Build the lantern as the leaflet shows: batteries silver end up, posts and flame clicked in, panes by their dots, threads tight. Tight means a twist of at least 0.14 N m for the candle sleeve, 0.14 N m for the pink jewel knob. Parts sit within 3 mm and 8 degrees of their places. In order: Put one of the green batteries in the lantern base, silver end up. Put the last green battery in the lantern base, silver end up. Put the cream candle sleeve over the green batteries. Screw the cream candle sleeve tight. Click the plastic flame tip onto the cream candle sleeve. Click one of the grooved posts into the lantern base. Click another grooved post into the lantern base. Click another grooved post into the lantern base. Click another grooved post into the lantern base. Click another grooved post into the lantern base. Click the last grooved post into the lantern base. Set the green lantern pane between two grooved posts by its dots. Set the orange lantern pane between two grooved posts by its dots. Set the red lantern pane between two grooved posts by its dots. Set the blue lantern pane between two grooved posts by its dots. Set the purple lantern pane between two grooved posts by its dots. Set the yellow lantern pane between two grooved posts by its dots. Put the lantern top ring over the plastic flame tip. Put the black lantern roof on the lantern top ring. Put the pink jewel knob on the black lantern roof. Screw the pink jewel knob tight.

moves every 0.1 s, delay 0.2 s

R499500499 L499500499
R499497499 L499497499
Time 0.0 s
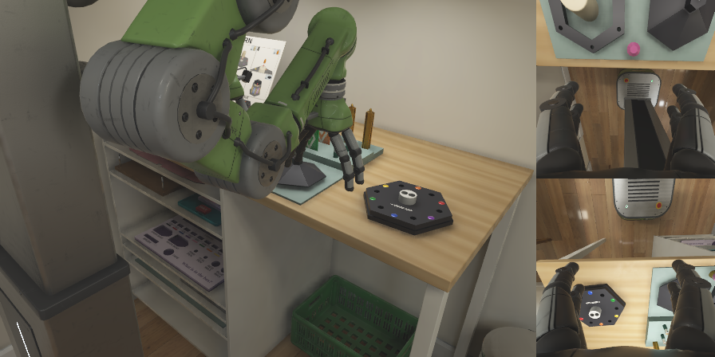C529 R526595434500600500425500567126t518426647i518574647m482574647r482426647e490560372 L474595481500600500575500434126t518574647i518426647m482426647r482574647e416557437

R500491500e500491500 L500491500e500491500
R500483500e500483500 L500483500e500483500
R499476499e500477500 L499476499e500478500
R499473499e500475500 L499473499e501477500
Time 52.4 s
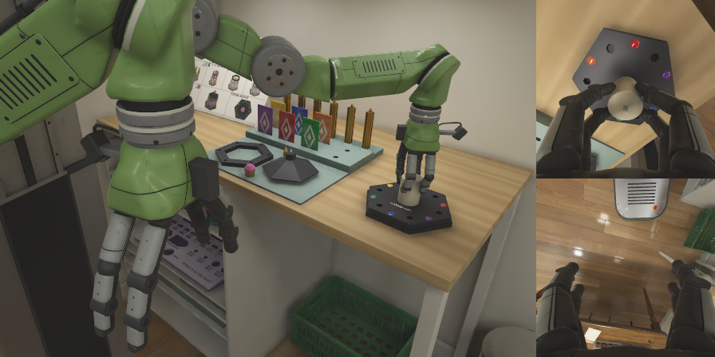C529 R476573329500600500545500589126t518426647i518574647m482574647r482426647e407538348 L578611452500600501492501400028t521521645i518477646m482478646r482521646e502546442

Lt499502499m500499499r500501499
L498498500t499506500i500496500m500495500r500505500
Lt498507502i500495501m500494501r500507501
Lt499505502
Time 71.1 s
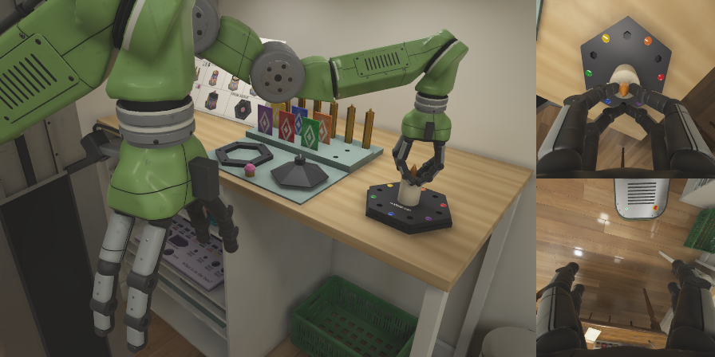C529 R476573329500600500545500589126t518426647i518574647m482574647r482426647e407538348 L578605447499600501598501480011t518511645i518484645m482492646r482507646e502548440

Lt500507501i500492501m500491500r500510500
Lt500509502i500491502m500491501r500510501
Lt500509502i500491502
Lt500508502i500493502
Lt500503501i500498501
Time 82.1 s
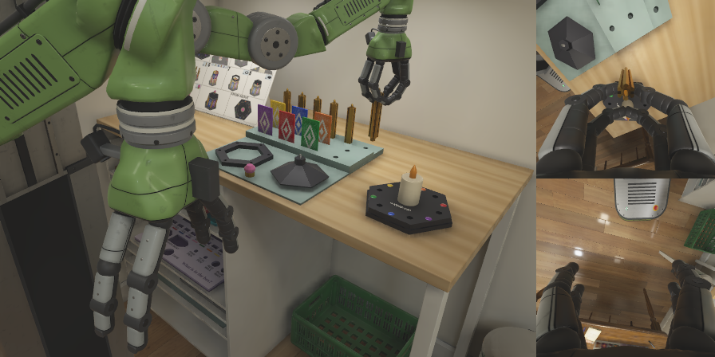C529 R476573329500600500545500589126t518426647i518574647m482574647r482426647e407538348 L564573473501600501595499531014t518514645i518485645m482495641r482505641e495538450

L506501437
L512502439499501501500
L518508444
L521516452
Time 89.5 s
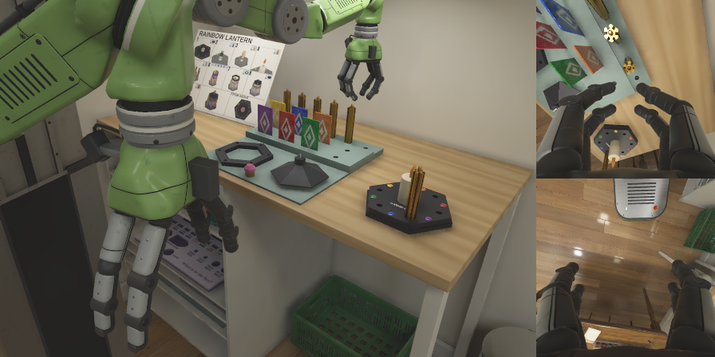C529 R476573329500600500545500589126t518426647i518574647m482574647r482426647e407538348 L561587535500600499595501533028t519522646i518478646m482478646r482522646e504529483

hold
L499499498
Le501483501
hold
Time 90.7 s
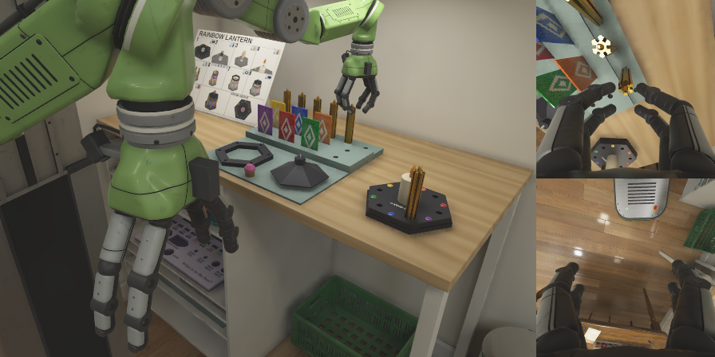C529 R476573329500600500545500589126t518426647i518574647m482574647r482426647e407538348 L561597536500600500595500533028t519522646i518478646m482478646r482522646e504530484

L499504500i500505500m500505500r500495500
Lt500491497i500513495m500514495r500487495
L498500499500500500500t500480491i500530485m500529485r500471485
Lt500470482i500544471m500541472r500459472
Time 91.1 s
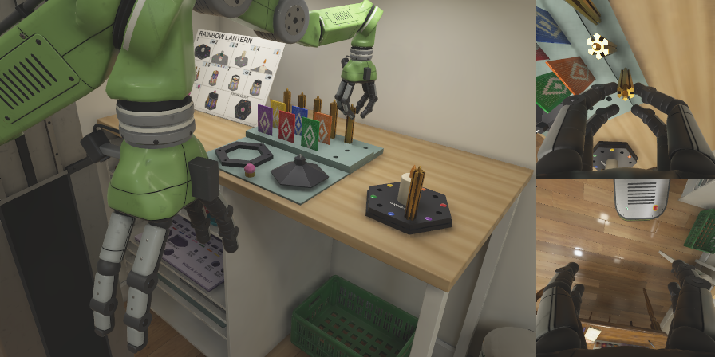C529 R476573329500600500545500589126t518426647i518574647m482574647r482426647e407538348 L562599536500600500595500533018t519516646i518483646m482486646r482514645e504530484

Lt500468480i500544469m500533475r500466475
Lt500467480i500544470m500534476r500467476
hold
hold
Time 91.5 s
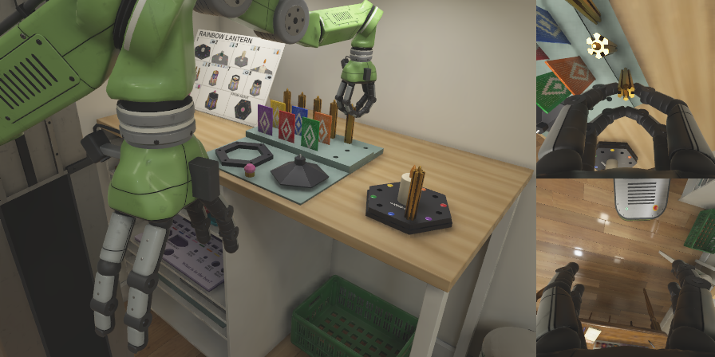C529 R476573329500600500545500589126t518426647i518574647m482574647r482426647e407538348 L561599536500600500594500533014t519514645i518485645m482495642r482505641e504530484

L499486500m500533475r500467476
L499473498
L502461492
L506456483
L514460469
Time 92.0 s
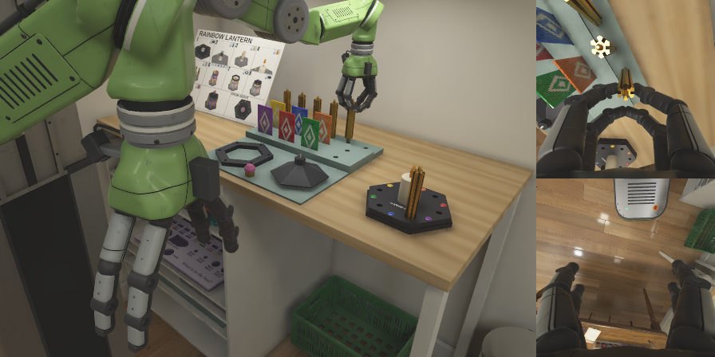C529 R476573329500600500545500589126t518426647i518574647m482574647r482426647e407538348 L562590535500600500594499533014t519514645i518485645m482496642r482505641e504530483

L520471456499501501500
L525483448
L526494445
L526501444500501500500
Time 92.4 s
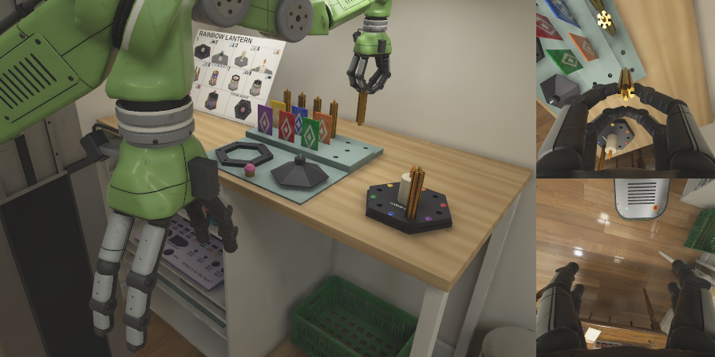C529 R476573329500600500545500589126t518426647i518574647m482574647r482426647e407538348 L571577519500600500595500532014t519514645i518485645m482496642r482505641e508528475

L526504445
L525505445
L523505445
L521506443499501500500
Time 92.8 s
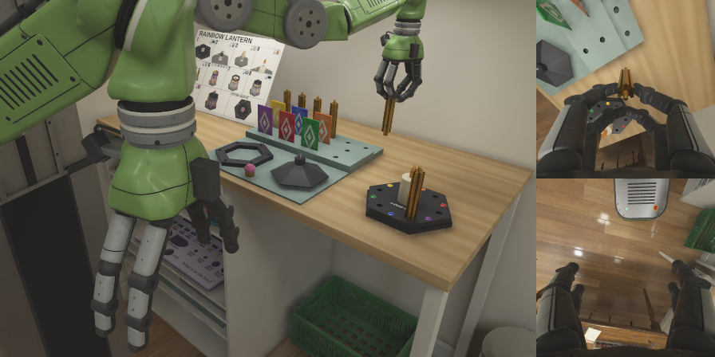C529 R476573329500600500545500589126t518426647i518574647m482574647r482426647e407538348 L584579495500600501595500531014t519514645i518485645m482496642r482505641e514530464

L519506443
L514506442
L510506441
L503506440
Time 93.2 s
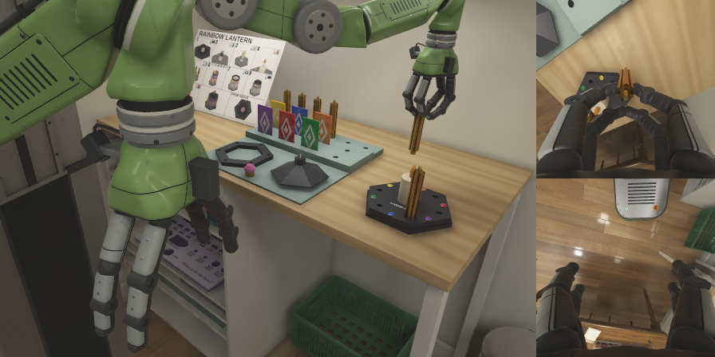C529 R476573329500600500545500589126t518426647i518574647m482574647r482426647e407538348 L593582471499600500595501530014t519514645i518485645m482496642r482505641e519530453

L496506441500501499500
L491509444
L490513450
L493516465
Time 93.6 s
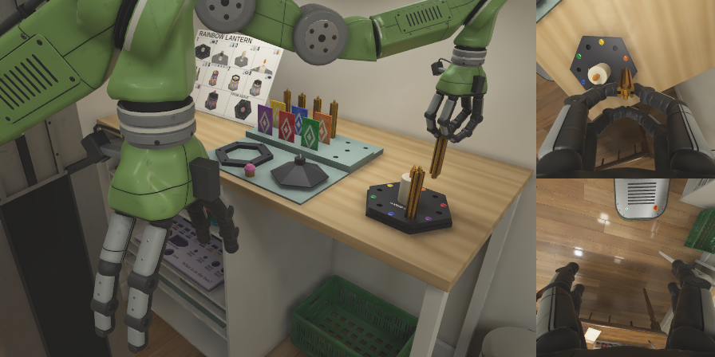C529 R476573329500600500545500589126t518426647i518574647m482574647r482426647e407538348 L594586446500600501596500530014t519514645i518485645m482496642r482505641e518535440

L495517481
L497511492499501500500
hold
hold
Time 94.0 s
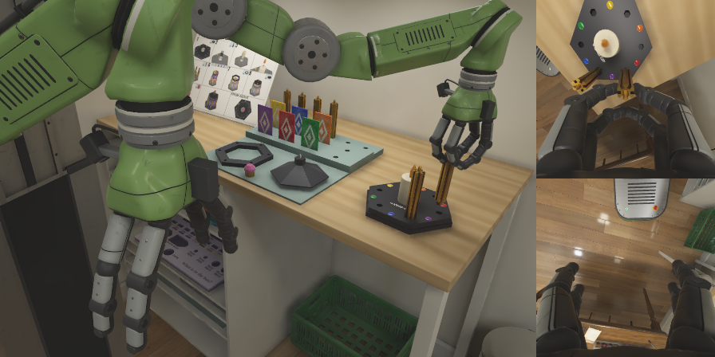C529 R476573329500600500545500589126t518426647i518574647m482574647r482426647e407538348 L593592435500600501596500529014t519514645i518485645m482496642r482505641e516538436

hold
hold
hold
L500501499
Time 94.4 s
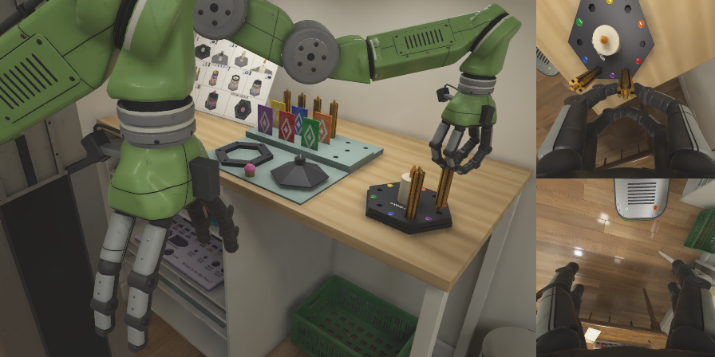C529 R476573329500600500545500589126t518426647i518574647m482574647r482426647e407538348 L593593435500600500596500529014t519514645i518485645m482496642r482505641e516538436

L500503498501501500500
L500503499
L499503500
L498503500
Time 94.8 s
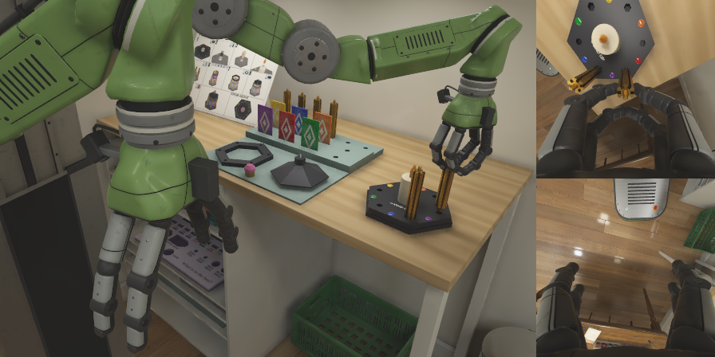C529 R476573329500600500545500589126t518426647i518574647m482574647r482426647e407538348 L593594435500600501596500528014t519514645i518485645m482496642r482505641e516538435

L498502500
L498502500
L498503500
hold
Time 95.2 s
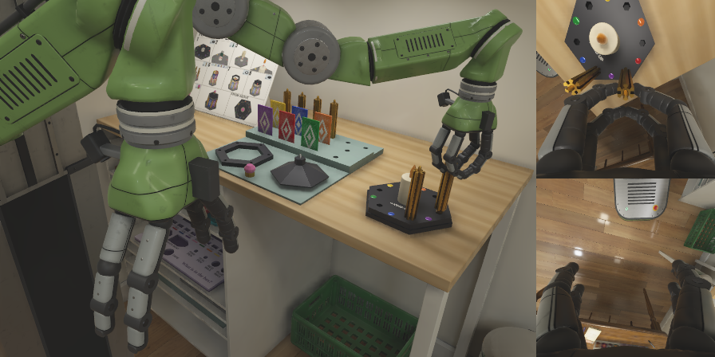C529 R476573329500600500545500589126t518426647i518574647m482574647r482426647e407538348 L593595435500600501596500528014t519514645i518485645m482496642r482505641e516538435

hold
hold
L499501499
L499503499
